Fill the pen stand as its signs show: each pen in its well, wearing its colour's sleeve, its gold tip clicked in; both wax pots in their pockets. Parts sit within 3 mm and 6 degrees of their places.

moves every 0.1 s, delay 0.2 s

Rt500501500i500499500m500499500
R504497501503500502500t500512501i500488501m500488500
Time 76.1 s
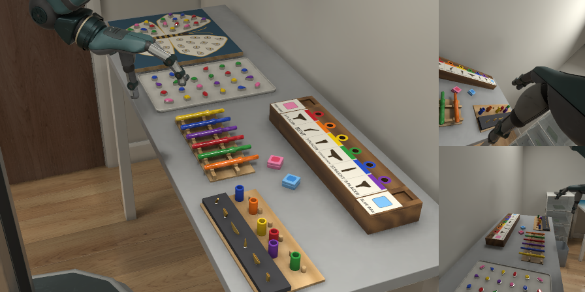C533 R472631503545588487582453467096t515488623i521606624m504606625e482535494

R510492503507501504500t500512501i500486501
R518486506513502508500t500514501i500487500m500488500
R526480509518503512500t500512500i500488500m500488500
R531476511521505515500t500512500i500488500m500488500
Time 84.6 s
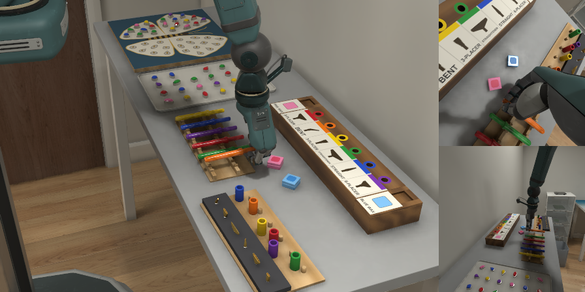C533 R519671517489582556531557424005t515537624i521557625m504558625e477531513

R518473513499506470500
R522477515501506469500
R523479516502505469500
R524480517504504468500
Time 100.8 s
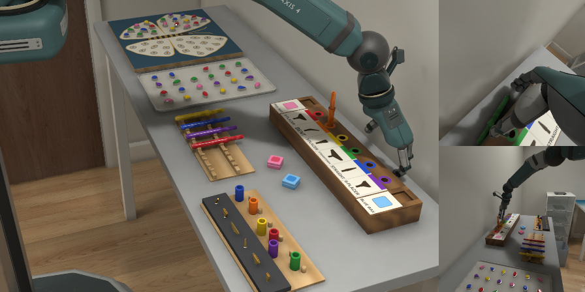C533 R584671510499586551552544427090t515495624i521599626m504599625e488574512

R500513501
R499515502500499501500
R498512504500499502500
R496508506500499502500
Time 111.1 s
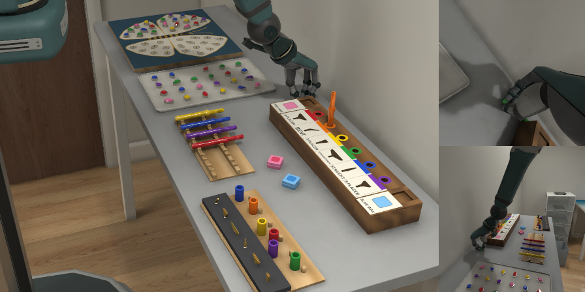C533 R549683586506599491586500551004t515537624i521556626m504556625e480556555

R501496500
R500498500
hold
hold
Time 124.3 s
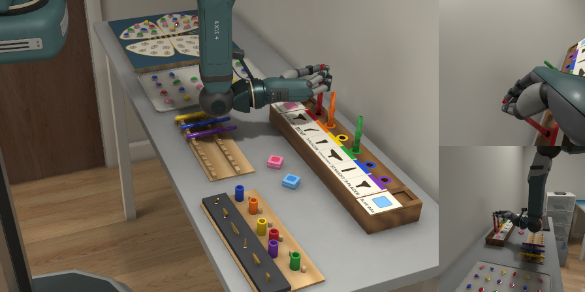C533 R554648551571490570570499429005t515537624i520556625m503557625e488568534

R500520499t500515495
R499519499
R499512500
R500504500
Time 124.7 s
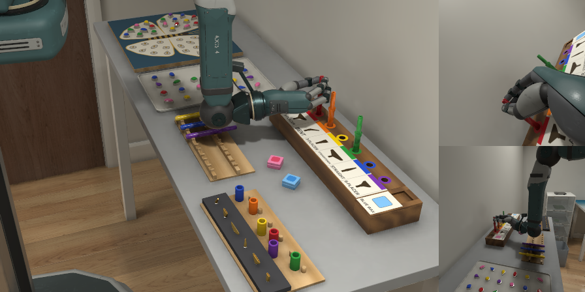C533 R554655551571490570570498429005t515537624i520556625m503557625e488575534

hold
hold
Rt500508498i500495498m501497499
Rt501500500i500499500m500499500
Rt500498500i500502500m500502500
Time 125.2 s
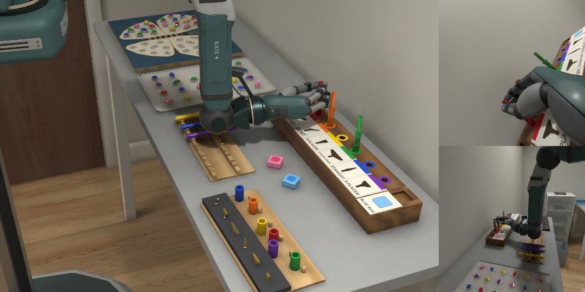C533 R554657551571490570570498429005t514537624i520556625m503557625e488578534

Rt500496500i500504500m499504500
Ri500504500m500505500
Ri500504500
hold
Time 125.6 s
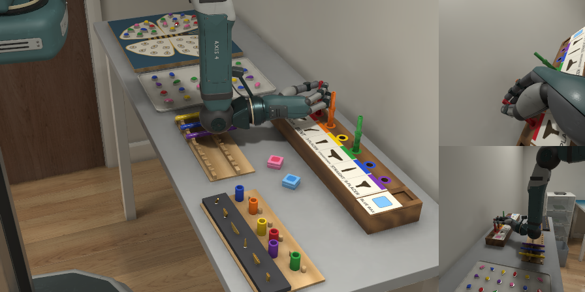C533 R554657551571490570570498429011t515533625i520559625m503560625e488578534

hold
R500493500
R499482500i501500500
R492478497498500507500t501499500m501500500
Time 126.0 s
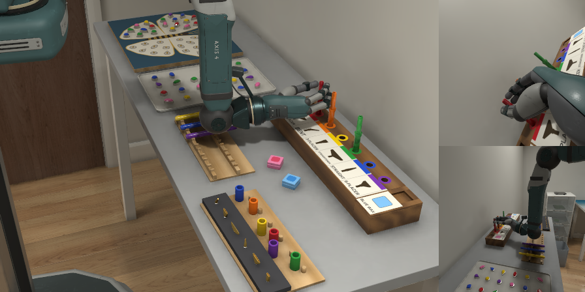C533 R554656551571490570570498429015t514532625i520562625m503562625e488577534

R481484493496501518500
R472492491494501526500
R468498491492500529500
R468502493492500530500
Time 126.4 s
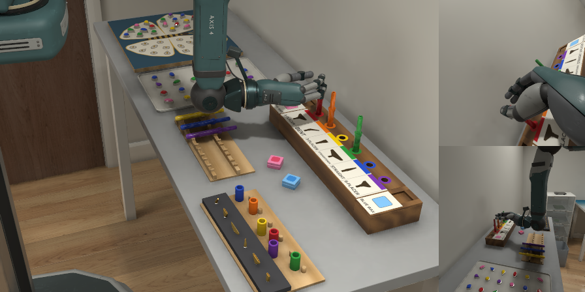C533 R549651549572504569569507428016t515531625i521562625m504562625e487565533

R469504494493499530500
R470506495493498531500
R470508496493498531500
R471510497493497531500
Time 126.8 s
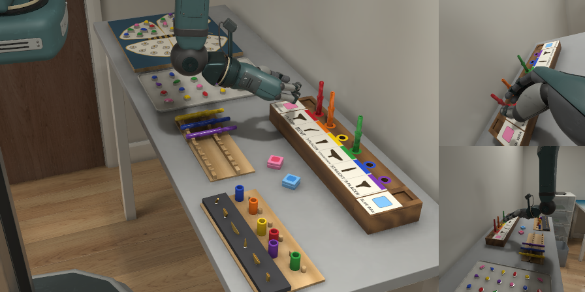C533 R536653546562540567562527426016t515531625i521562625m504562625e482541531

R472512498493496531500
R474513499494496531500
R474515500495495531500
R476517500495495531500
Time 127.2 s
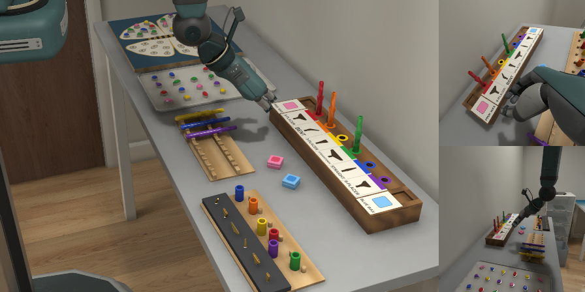C533 R522659544535569564550544425016t515531625i521562625m504562625e474526530

R477518501495494530500
R480517501496495526500
R485513501497496520500
R491509501498498513500
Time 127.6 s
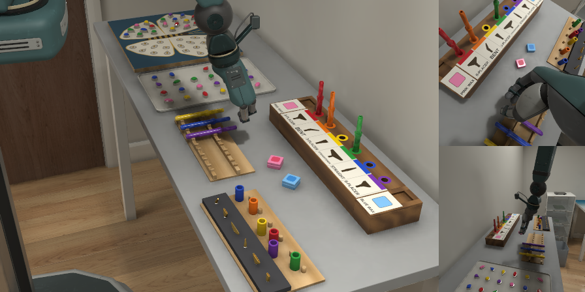C533 R511666544499580560534556425016t515531625i521562625m504562625e472523531

R496504501499499506500
hold
hold
hold
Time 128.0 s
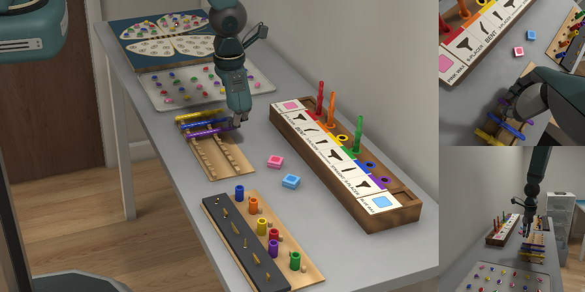C533 R507669545484580558526560424016t515531625i521562625m504562625e475527531

hold
hold
hold
hold
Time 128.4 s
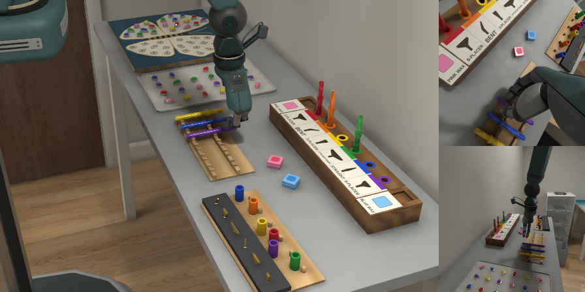C533 R507669545484580558526560424016t515531625i521562625m504562625e475527531

hold
hold
hold
R500501500
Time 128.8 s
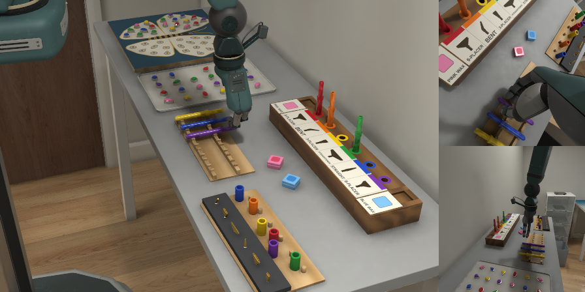C533 R507669545485580558526560424016t515531625i521562625m504562625e475527531

R500508500
R500515500500499500500
R500520501
R499520502500499500500
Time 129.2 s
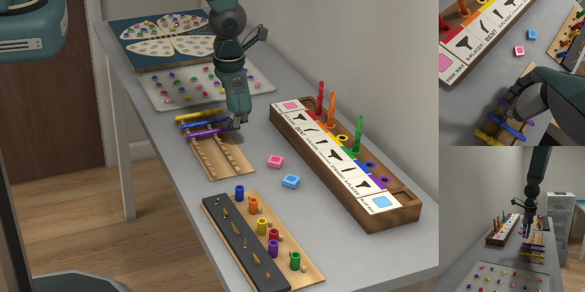C533 R507672545484580558527560424016t515531625i521562625m504562625e476529532

R498518504500499500500
R498513505500498500500
R499507504
hold
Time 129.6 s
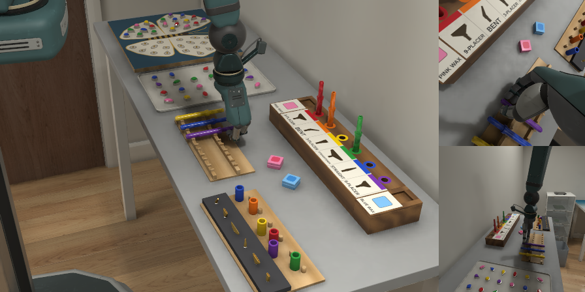C533 R506679546483580557528560425016t515531625i521562625m504562625e479536533

R500501500
hold
Rt500506500i500495500m500495500
hold
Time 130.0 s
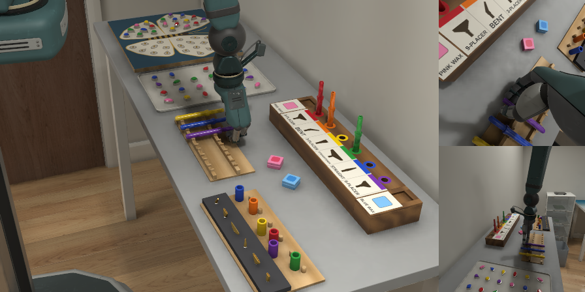C533 R506680546483580557529560425016t515531625i521562625m504562625e479536533

Ri500495500m500495500
Rt500501500i500495500m500499500
Rt500502499i500499499m500499499
Rt500508497i499496498m500497498
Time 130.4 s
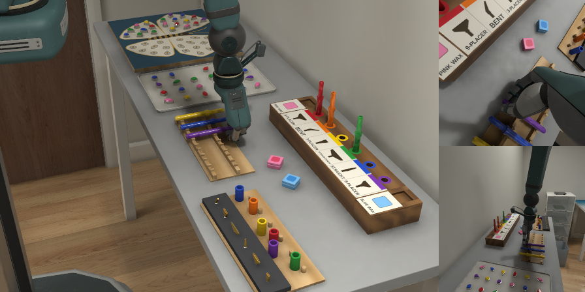C533 R506680546483580557529560425008t515535625i522557626m504558626e480536533

Rt501515495i499493497m500495498
Rt502517494i499490496
R500498500m500494498
R500488500t501515495m500494497
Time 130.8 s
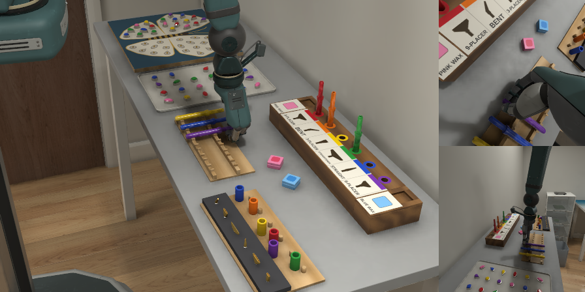C533 R506680546483580557528560425005t515537624i521557625m504558625e480536533

R502477498500501498500
R511469489501504491500
R522468479502508484500
R530470472502511478500
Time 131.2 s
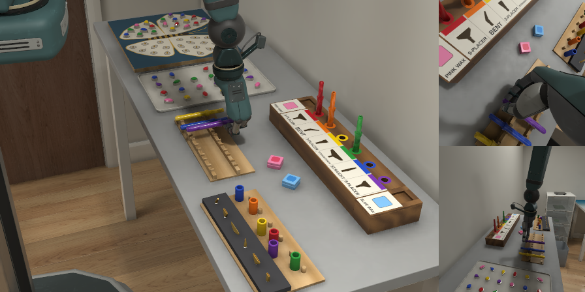C533 R507674546485580558529559425005t515537624i521556625m504557625e478532533

R534474469502512475500
R535477467502512474500
R536478466502512474500
R537478465501511473500
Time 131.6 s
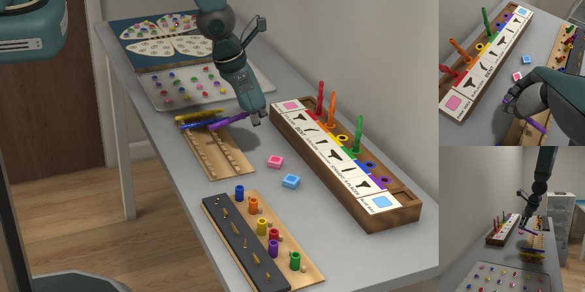C533 R523661533524576560536550421005t515537624i521556625m504557625e473523523

R538480465501510472500
R538481465500510472500
R539483465500509472500
R540485464500509471500
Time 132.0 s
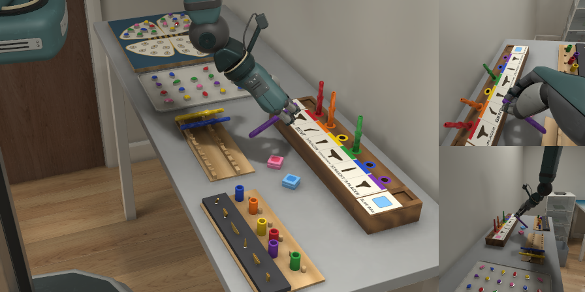C533 R540651519559559555541537416005t515537624i521556625m504557625e475527516

R541488464500508471500
R543491463499507471500
R543494463499507471500
R542498463499506472500
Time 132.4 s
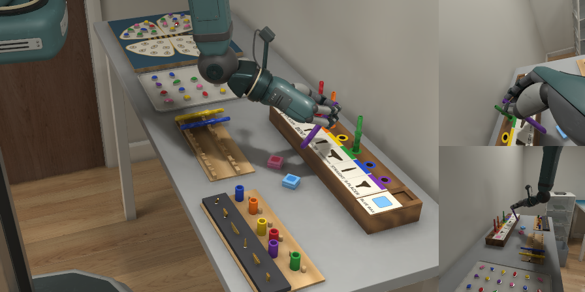C533 R556645507581534548543522412005t515537624i521556625m504557625e479536511

R540501464499505474500
R532504470498504479500
R522506479499503485500
R511504488499501492500
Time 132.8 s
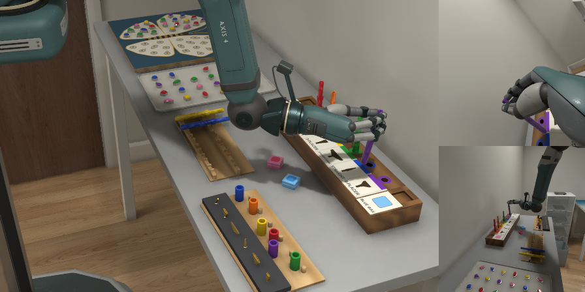C533 R575643492591499541541503409005t515537624i521556625m504557625e486563504

hold
hold
R499501499500500500500
R500502499
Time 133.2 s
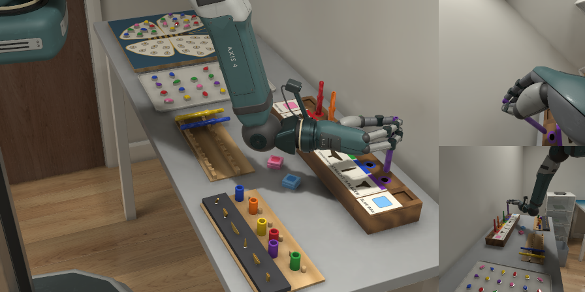C533 R578643489591492540540500408005t515537624i521556625m504557625e486569503

R500506500501500499500
R499511500
R499514500
R500513500
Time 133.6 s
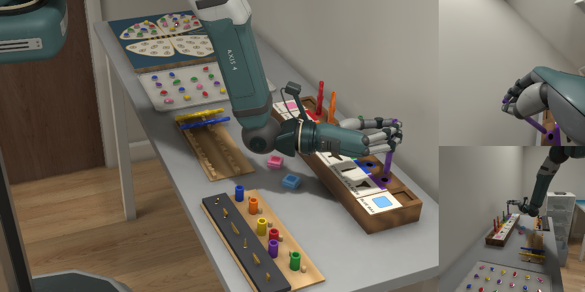C533 R578645489591491540540500408005t515537624i521556625m504557625e486570502

R500516500
R500518500
R500520500
R500519500
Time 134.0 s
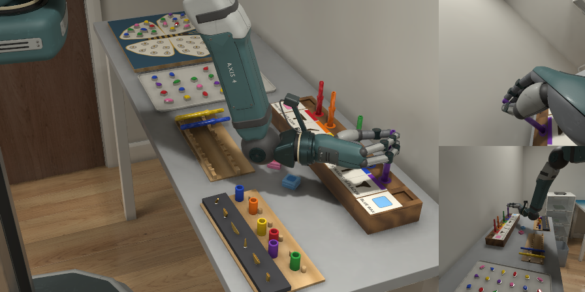C533 R578651489591491540540500408005t515537624i521556625m504557625e486577503

R500512500
hold
R500500499
hold
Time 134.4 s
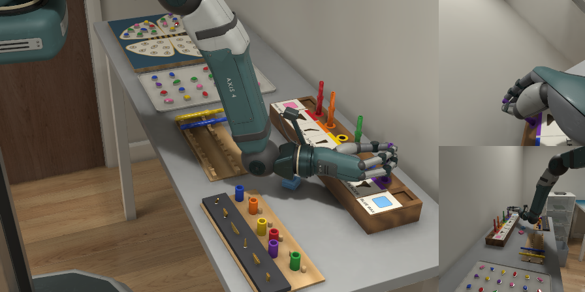C533 R578657489591491540540500408005t515537624i521556625m504557625e485584503

Rt501511496i499493497m500496498
Rt500504499i500498499m500499499
Rt500499500i500501500m500501500
Rt500497500i500503500m500503500
Rt500496500i500504500m500504500
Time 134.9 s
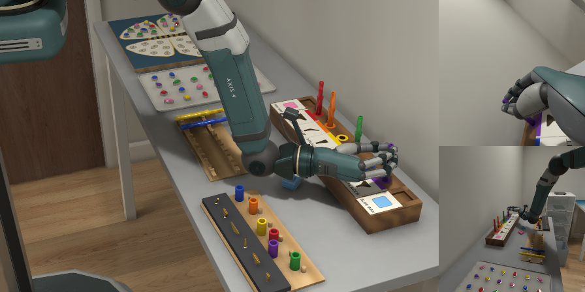C533 R578657489591491540540500408007t515536624i521558625m504558625e485584503

hold
Rt500497500
R500500500500500499500
R500498500
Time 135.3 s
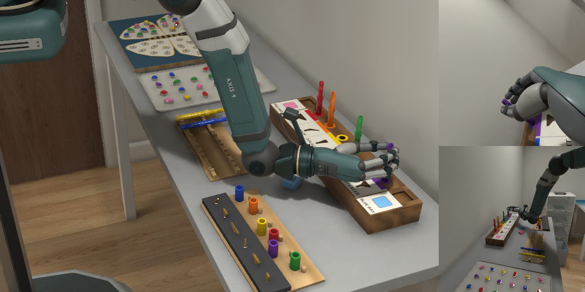C533 R578658489591491540540500408014t515533624i521561625m504562625e485584503

R499488500500500500500
R495478500500500502500
R477480497502502511500
R457490497503502521500
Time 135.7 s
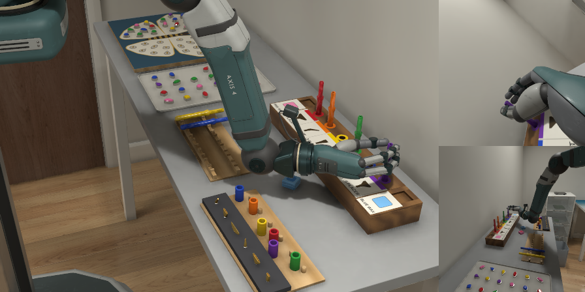C533 R578654488591491539540500408016t515531624i521562625m504562625e485583503

R446497505504501527500
R445502517505499529500
R448506528505497530500
R452508536505495530500
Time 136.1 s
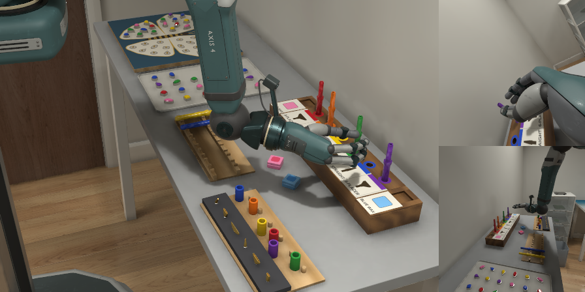C533 R560652489591517538535515408016t515531624i521562625m504562625e484559501

R456509542505492530500
R460510546504491530500
R463511549503489529500
R465511551502488528500
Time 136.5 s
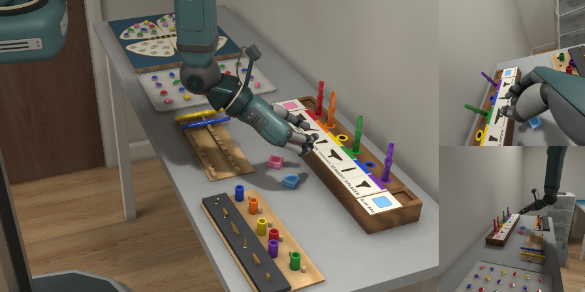C533 R540656503574549546531535412016t515531624i521562625m504562625e479537506

R467512553501487527500
R469512554501486527500
R470512554500485527500
R470512554499484527500
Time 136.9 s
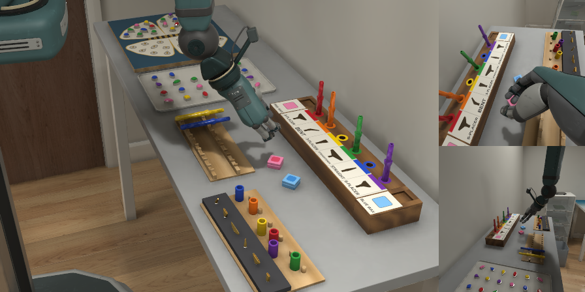C533 R522662526537572558529551419016t515531624i521562625m504562625e474525519

R470512553498483526500
R472512551497483524500
R478509542497486519500
R485507530498490514500
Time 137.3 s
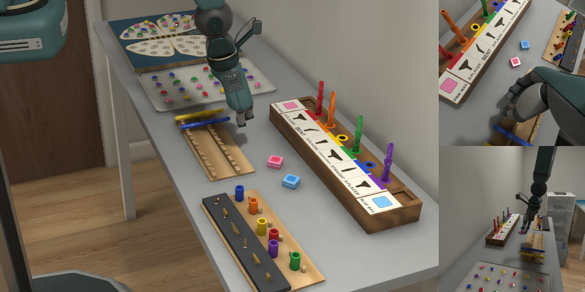C533 R510667544501580560527558423016t515531624i521562625m504562625e473524529

R492504516499495508500
hold
hold
hold
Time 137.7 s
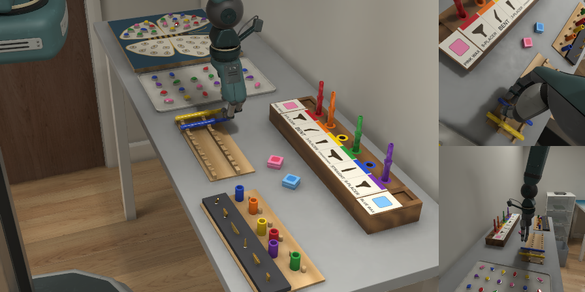C533 R503669554481580557526560424016t515531624i521562625m504562625e473527538

hold
hold
hold
R500507500500499500500
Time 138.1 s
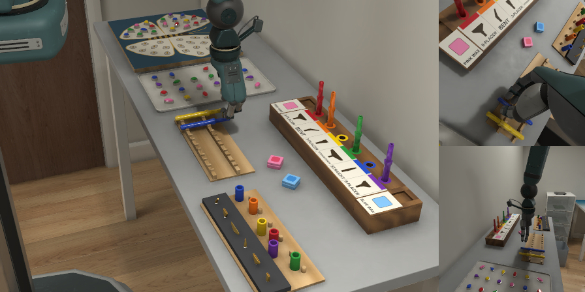C533 R503669554481580557526560424016t515531624i521562625m504562625e473527538

R500515500
R500520501500499500500
R499521502500499500500
R498518504500498500500
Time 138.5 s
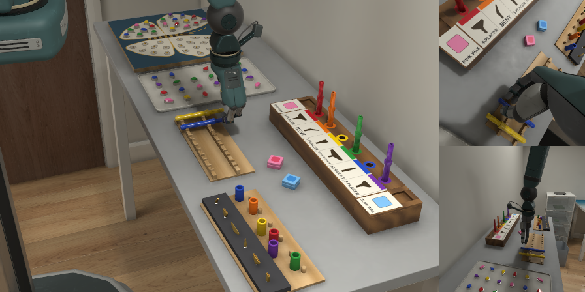C533 R504673554480580557527560425016t515531624i521562625m504562625e475529539

R498513506
R498507504500499500500
hold
hold
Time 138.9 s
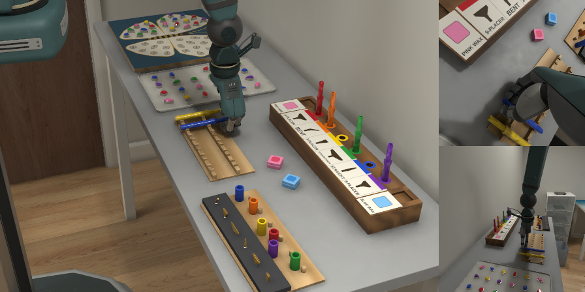C533 R503680556479580556528560425016t515531624i521562625m504562625e478536541

hold
Rt500505500i500496500m500496500
hold
Rt500505500i500496500m500495500
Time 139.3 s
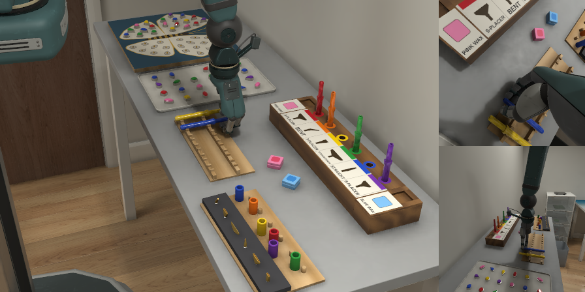C533 R503680556479580556528560425016t515531624i521562625m504562625e478536541

Rt500505500i500496500m500495500
Rt500499500i500497500m501500500
Rt501506498i500497499m500498499
Rt501512496i500494498m500497498
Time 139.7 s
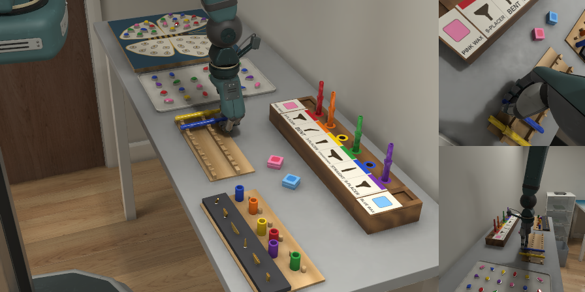C533 R503680556479580556528560425007t515535625i521557626m504558626e478536541

Rt502517494i499492496m500495497
R500498500
R501487500i499490496m501494497
R503474497501501497500
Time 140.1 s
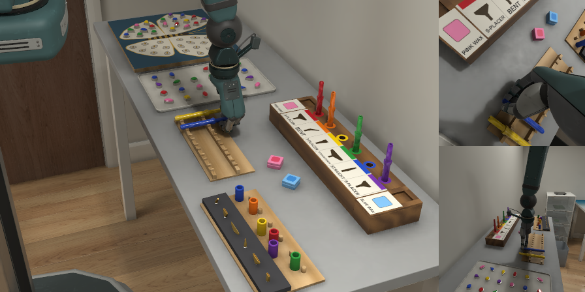C533 R503680556479580556528560425005t515537624i521557625m504558625e478536541

R514467486502505489500
R526466475504509481500
R535469468505512475500
R538472465504513472500
